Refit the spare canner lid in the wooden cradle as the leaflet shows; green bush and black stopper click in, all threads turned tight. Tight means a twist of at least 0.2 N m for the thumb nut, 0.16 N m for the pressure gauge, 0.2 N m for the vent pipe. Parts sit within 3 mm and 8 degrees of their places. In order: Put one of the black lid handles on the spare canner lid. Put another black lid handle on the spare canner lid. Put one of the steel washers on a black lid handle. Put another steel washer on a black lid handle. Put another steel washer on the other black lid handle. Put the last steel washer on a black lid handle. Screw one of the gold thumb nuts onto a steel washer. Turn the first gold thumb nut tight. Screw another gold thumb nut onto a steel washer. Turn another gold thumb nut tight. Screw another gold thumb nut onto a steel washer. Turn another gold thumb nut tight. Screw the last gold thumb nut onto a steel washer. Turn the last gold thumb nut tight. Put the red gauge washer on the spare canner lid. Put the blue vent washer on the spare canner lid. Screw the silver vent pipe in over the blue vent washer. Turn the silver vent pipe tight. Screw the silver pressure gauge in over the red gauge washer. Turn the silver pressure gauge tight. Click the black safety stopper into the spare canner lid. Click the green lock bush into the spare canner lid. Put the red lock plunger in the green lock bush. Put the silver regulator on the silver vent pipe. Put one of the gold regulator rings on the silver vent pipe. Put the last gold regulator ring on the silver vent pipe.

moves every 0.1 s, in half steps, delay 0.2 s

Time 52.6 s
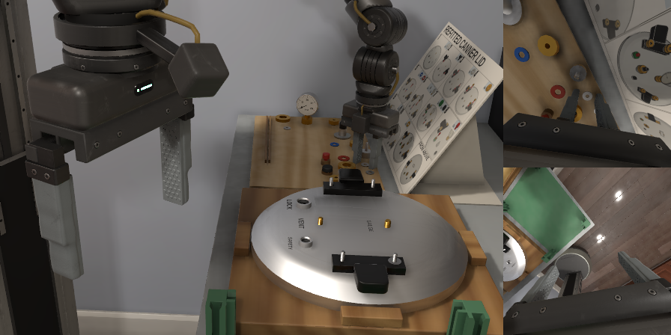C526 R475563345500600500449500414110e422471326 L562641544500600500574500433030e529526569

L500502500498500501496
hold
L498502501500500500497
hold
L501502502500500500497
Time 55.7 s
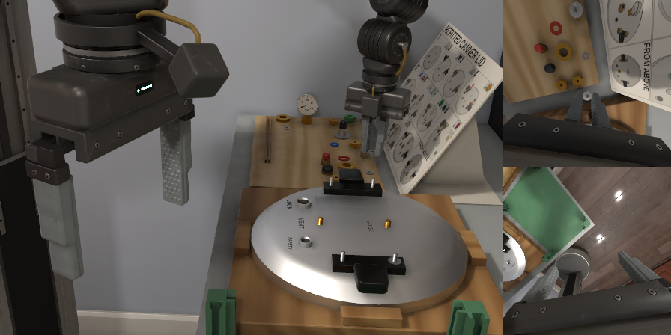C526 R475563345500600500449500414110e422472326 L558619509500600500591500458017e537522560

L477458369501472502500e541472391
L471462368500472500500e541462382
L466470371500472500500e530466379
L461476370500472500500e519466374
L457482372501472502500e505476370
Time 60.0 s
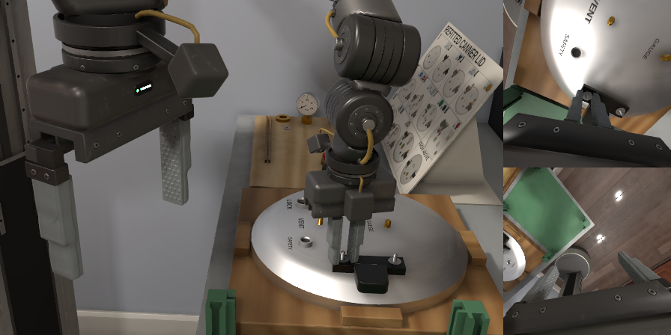C526 R475563345500600500449500414110e422471326 L532622425500600500598500520017e526522477

hold
hold
L500498500
L500490500
L499476503
L500464512
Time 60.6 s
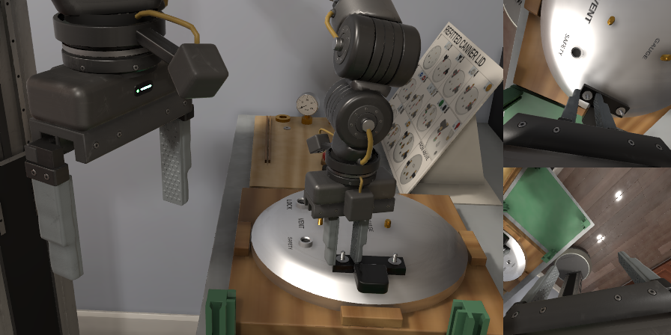C526 R475563345500600500449500414110e422472326 L532622425500600500598500520027e527522477

L502458527500500500503
L504468553
L504482584e550488587
L506496614e551494612
L508498633e547496628
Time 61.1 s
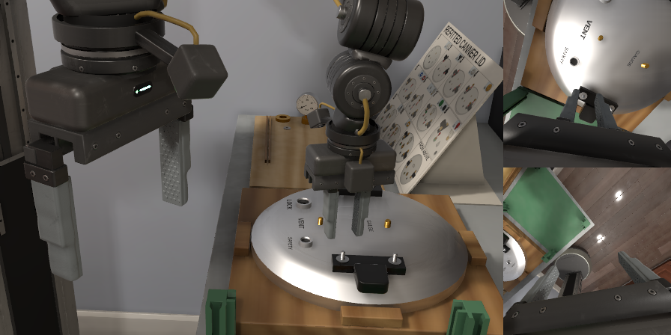C526 R475563345500600500449500414110e422472326 L532614434500600500598500520030e536518489

L507500643e539498638
L504500645e530494638
L504502645e519492638
L503502643e510488639
L504504645e499486641
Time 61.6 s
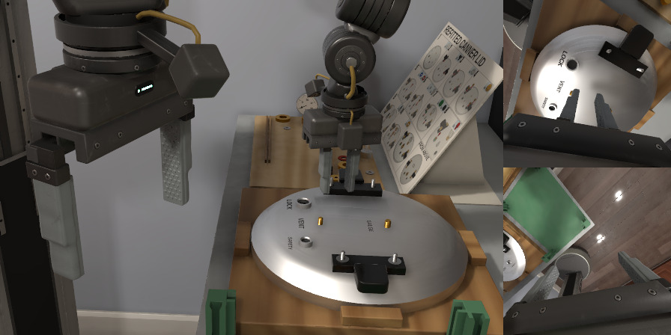C526 R475563345500600500449500414110e422471326 L534614469500600500598500520030e545517522

L501506644e489484640
L498508644e478484637
L496510643e471478633
L494510644
L491512643
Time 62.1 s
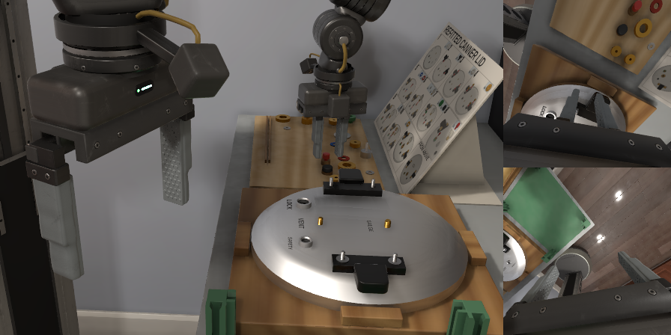C526 R475563345500600500449500414110e422472326 L534616504500600500598500520030e542513556

L489514640
L486516642
L483516641
L483518641
L479520643
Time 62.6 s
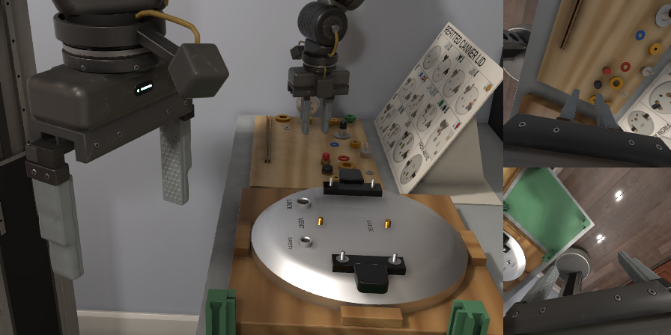C526 R475563345500600500449500414110e422471326 L532619540500600500598500520030e528506585

L478520642
L479520639
L479522639
L479524632
L481526619
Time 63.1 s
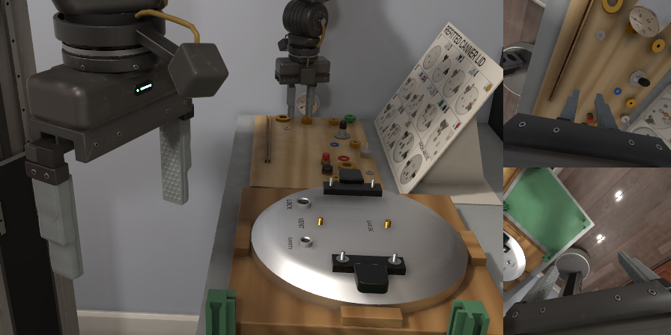C526 R475563345500600500449500414110e422471326 L526625579500600500598500520030e515498600

L484530594
L491536562
L494532532e509524488
L497522511
L500510500
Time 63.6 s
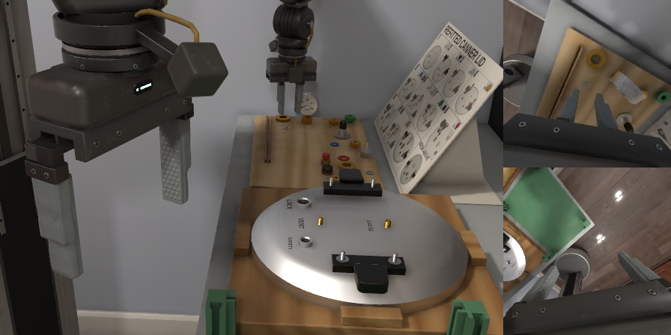C526 R475563345500600500449500414110e422471326 L524632596500600500598501520030e513501601

hold
L500500500
hold
hold
hold
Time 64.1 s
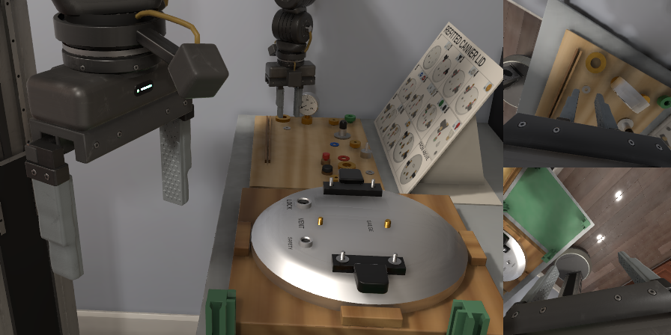C526 R475563345500600500449500414110e422471326 L524634596500600500598500520030e514502600

L499516498
L498530497
L496534498
L497526499
L499520498
L500516500
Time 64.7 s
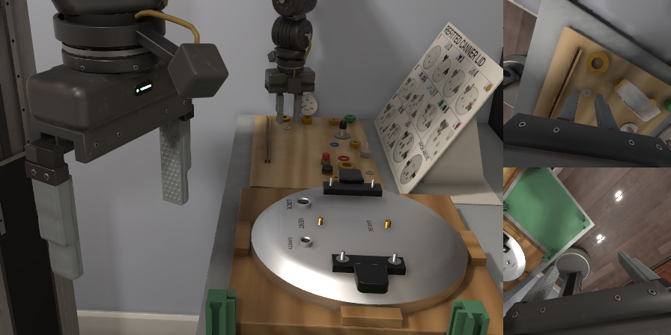C526 R475563345500600500449500414110e422471326 L523640596500600500598500520030e515507598

L500510500
L500504500
L500504500500500500497
hold
L500504500500500500497
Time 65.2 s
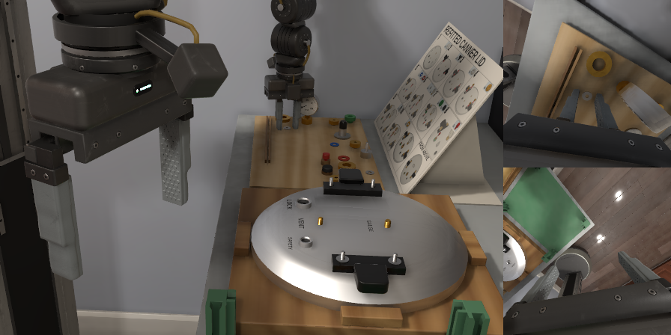C526 R475563345500600500449500414110e422471326 L523641596500600500598500520030e515509597

hold
L500504500500500500497
hold
L500504500500500500497
hold
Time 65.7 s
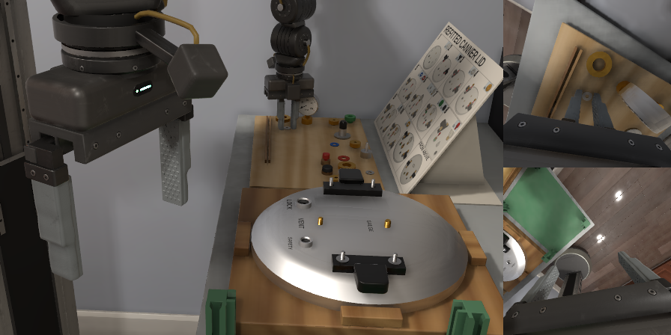C526 R475563345500600500449500414110e422471326 L523641596500600500598500520020e515509597

L500504500500500500497
hold
hold
L500504500500500500496
L500504500500500500508
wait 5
L500490500500500500490
L502478499
L505464485
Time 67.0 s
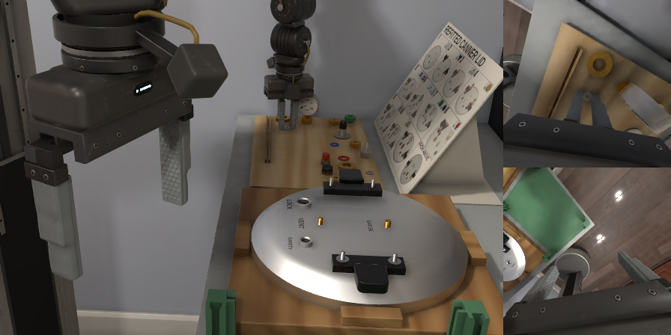C526 R475563345500600500449500414110e422471326 L523641595500600500598500520017e515509597

L509460464
L518460433
L525464406
L530466384
L534468372
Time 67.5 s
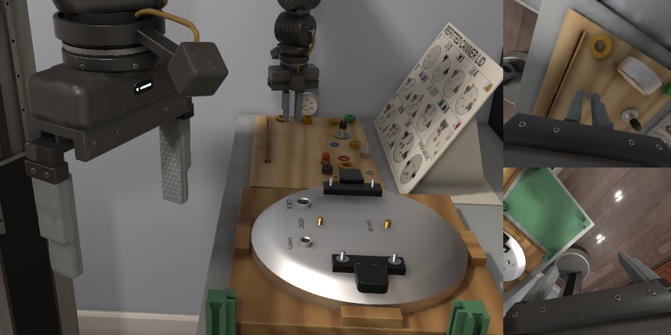C526 R475563345500600500449500414110e422471326 L526632584500600500598500520016e515502599

L536468366e544512457
L536468366
L537466365
L536466366
L536466366
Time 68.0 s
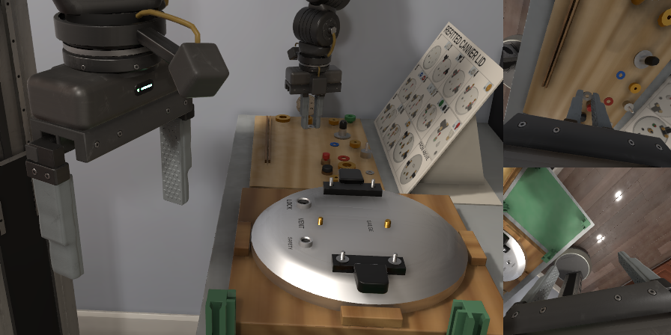C526 R475563345500600500449500414110e422472326 L535624551500600500598500520016e525505589

L536466363
L536466366e557512402
L536466363e557506393
L536466363e552504389
L536468366e544504387
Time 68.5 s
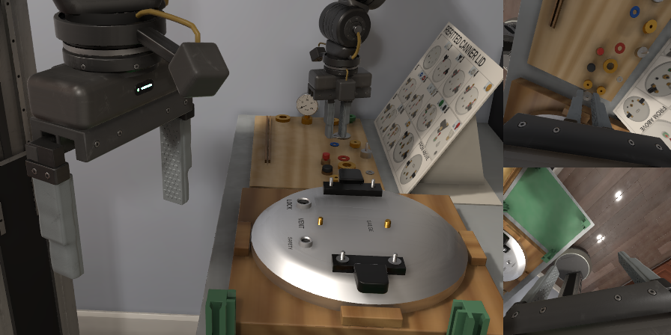C526 R475563345500600500449500414110e422471326 L544615518500600500598500520016e539508567

L534470372e536500387
L531474378
L526490400
L519504423
L510516459
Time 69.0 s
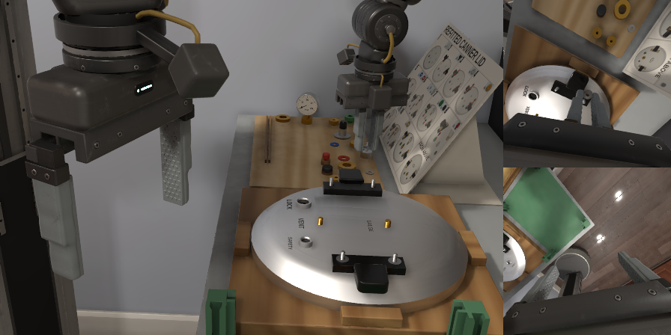C526 R475563345500600500449500414110e422471326 L551609487500600500598500520016e547509539

L504520484
hold
L501506502
hold
hold
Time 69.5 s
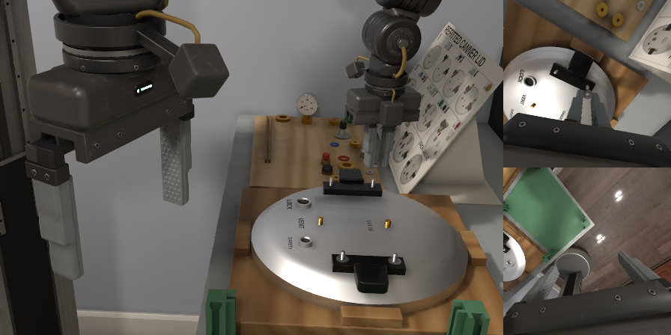C526 R475563345500600500449500414110e422471326 L553612481500600500598500520016e547511533

hold
hold
hold
L500512500
L501526497
L500532496
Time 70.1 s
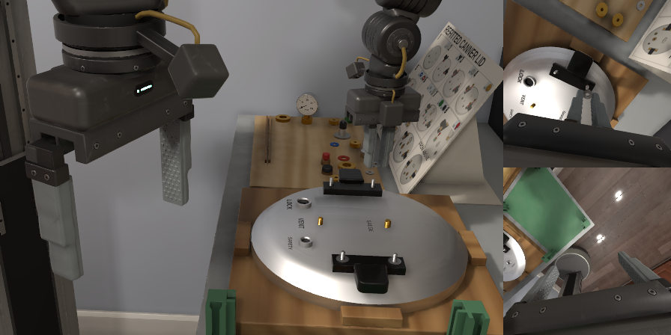C526 R475563345500600500449500414110e422471326 L553612481500600500598500520016e547512533

L500526496
L499514498
L498506501
hold
hold
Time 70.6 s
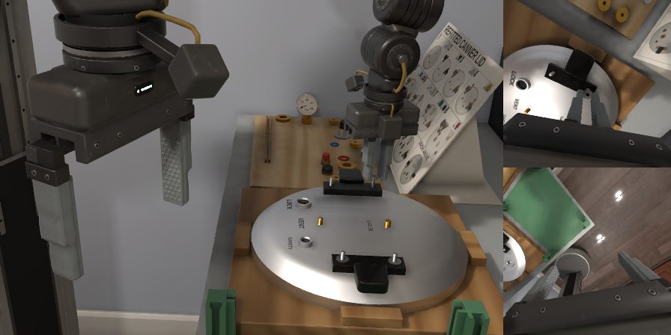C526 R475563345500600500449500414110e422471326 L553618481500600500598500520016e546515531

hold
L502502499
L502506499
L500510500
L500510500
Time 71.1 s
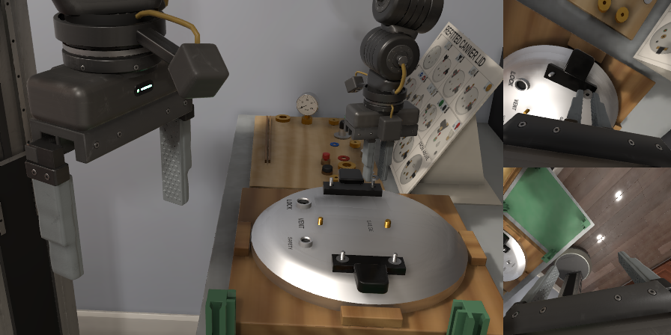C526 R475563345500600500449500414110e422471326 L553619481500600500598500520016e545516531

L500510500
L500510500
L500510500
L500510500
L500508500
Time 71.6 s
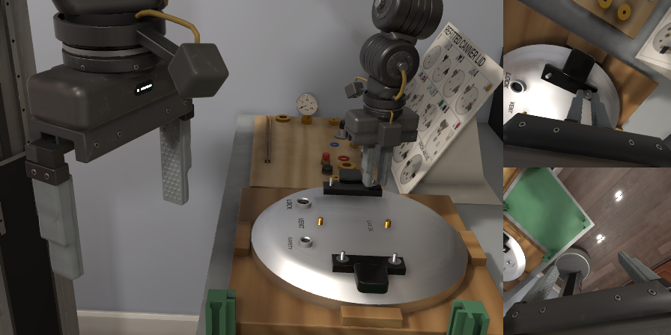C526 R475563345500600500449500414110e422471326 L553621481500600500598500520016e545517530

hold
hold
hold
L500500500500500500511
hold
hold
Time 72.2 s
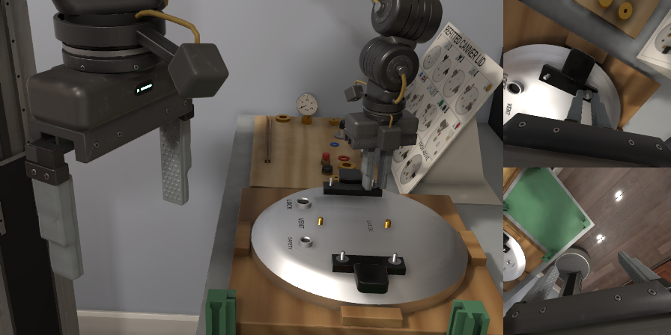C526 R475563345500600500449500414110e422471326 L553622481500600500598500520026e545518530

hold
L498492501
L498480501
L500468504500496500500
L503464512500488500500
L507472531500478500503
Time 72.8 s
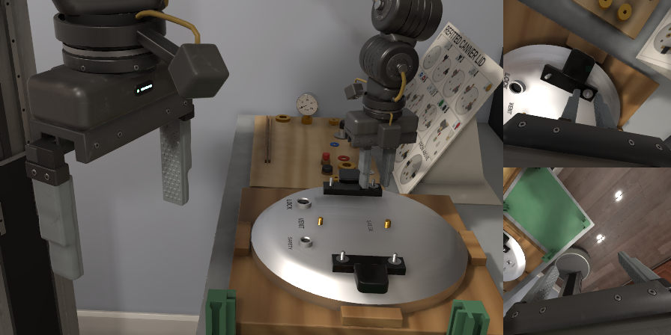C526 R475563345500600500449500414110e422471326 L553620481500600500598500520027e545516532

L511486557498470501500e500484554
L515504587498460501500
L519514612500450500500
L523520626500444500500
L524522635501442502500
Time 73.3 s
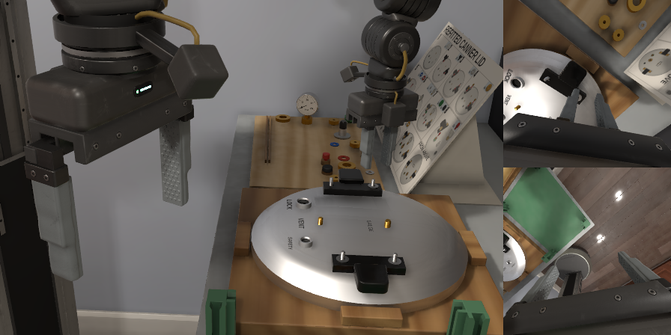C526 R475563345500600500449500414110e422471326 L556616494500600499590500544030e544513547

L525524634500440500500
L523532631500440500500e470496577
L519542608500446500500
L513554576500456500500
L507556542500470500500
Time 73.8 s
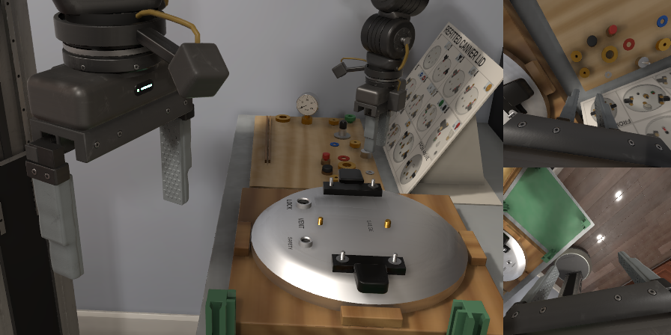C526 R475563345500600500449500414110e422472326 L562623526499600500557500582030e537513567

L503544517
L499528503
hold
hold
hold
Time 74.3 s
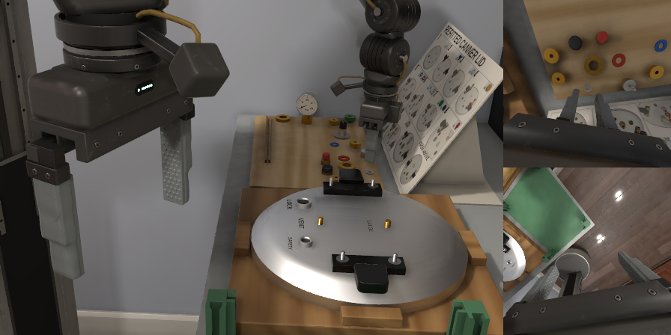C526 R475563345500600500449500414110e422472326 L563633534499600500542501591030e535519566

hold
hold
L502500499500498500500
hold
hold
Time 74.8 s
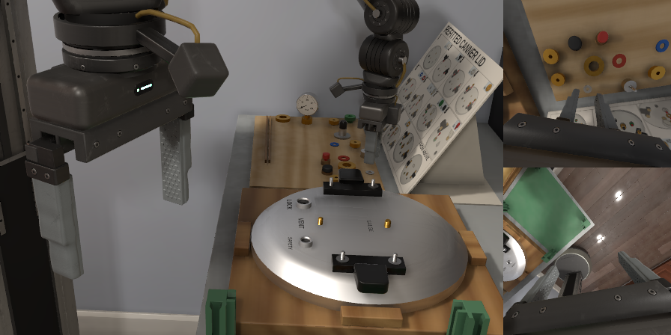C526 R475563345500600500449500414110e422472326 L563634534499600500542500591030e535519566

L498516501
L501530502
L501534502
L502526499
L498522501
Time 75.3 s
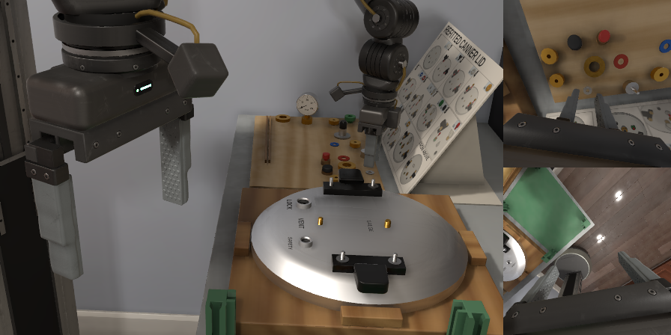C526 R475563345500600500449500414110e422472326 L563637534499600500541501591030e535522563

L499518498
L500510500
hold
hold
L500502500500500500497
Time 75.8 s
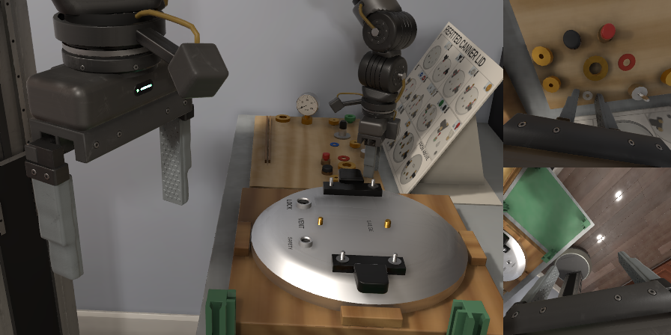C526 R475563345500600500449500414110e422472326 L563641534500600500541500591030e534525562

hold
hold
L500502500500500500497
hold
L498502501500500500497
hold
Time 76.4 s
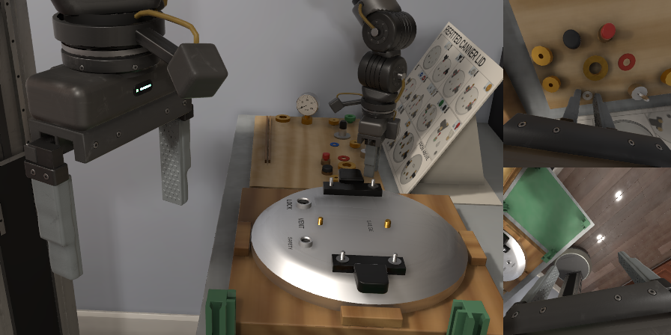C526 R475563345500600500449500414110e422472326 L563641534500600500541500591024e534525562

L498502501500500500497
hold
L500502500500500500497
hold
hold
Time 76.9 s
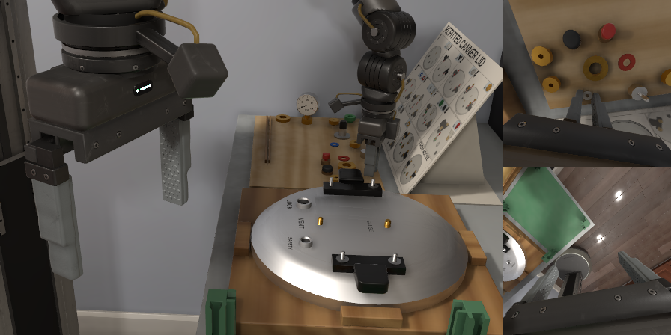C526 R475563345500600500449500414110e422472326 L563641534500600500541500591016e534525562

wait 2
L500488500500506500492
L499472498500512500500
L494458487500522500500
L483452468500536500500
L467448443500552500500e518464496
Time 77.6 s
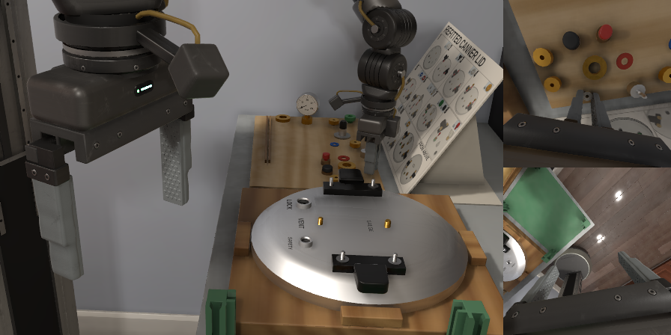C526 R475563345500600500449500414110e422472326 L563637533500600500549500587016e535521564

L455446418500566500500
L445442398500580500500
L440440389501586502500
L438436386501590502500
L439438387501588502500e533480424
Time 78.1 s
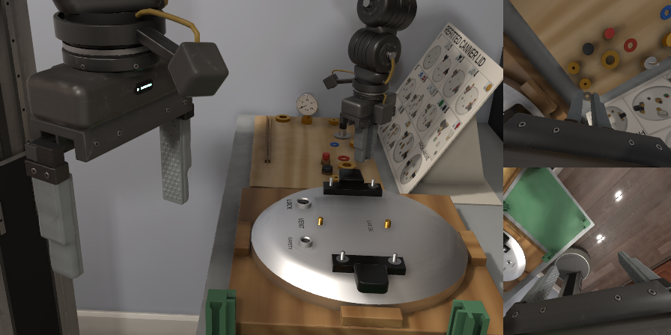C526 R475563345500600500449500414110e422471326 L552623513500600500589500546016e540514559

L442442393500584500500e532478418
L445450402500576500500e527480413
L454466416500562500500
L464486437501546502500
L479506461501526502500
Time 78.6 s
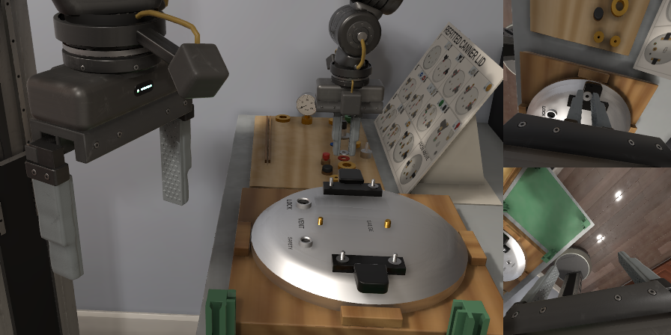C526 R475563345500600500449500414110e422471326 L539610490501600500599499484016e547510540

L490518483
L496518498
hold
hold
hold
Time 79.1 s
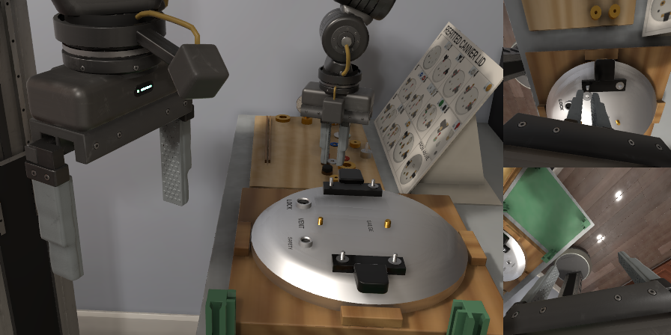C526 R475563345500600500449500414110e422471326 L535612483500600500595500468016e547512534

hold
hold
hold
L500514500
L500526500
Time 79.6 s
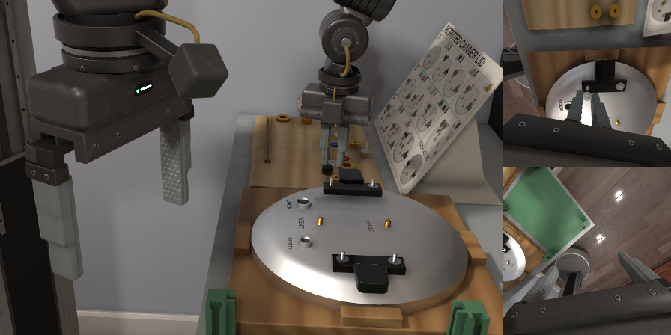C526 R475563345500600500449500414110e422471326 L535612483500600500595500468016e547512534

L499530498
L502524499
L500516500
hold
hold
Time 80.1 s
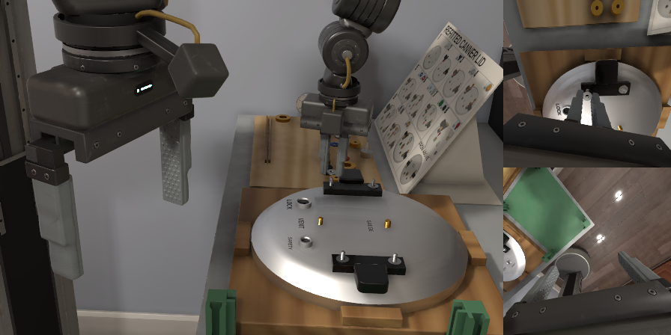C526 R475563345500600500449500414110e422471326 L535618483500600500595500468016e545515533

hold
L500502500
L500506500
L500508500
L500510500497500499500
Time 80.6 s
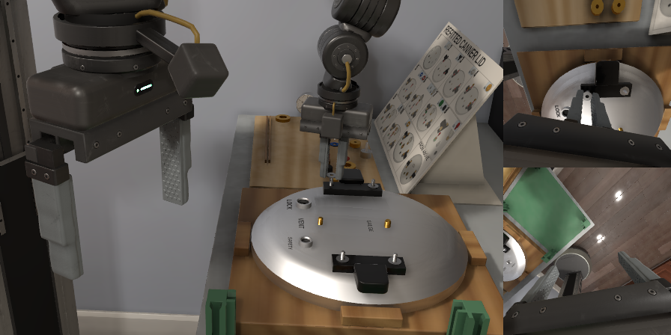C526 R475563345500600500449500414110e422471326 L535619483500600500595500468016e545516533

L500510500
L500510500
L500510500
L500512500
hold
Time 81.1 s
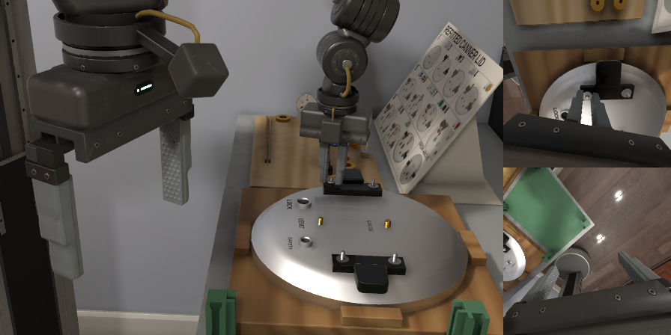C526 R475563345500600500449500414110e422471326 L535622483500600499595500468016e544517533

L500504500
hold
hold
L500500500500500500511
hold
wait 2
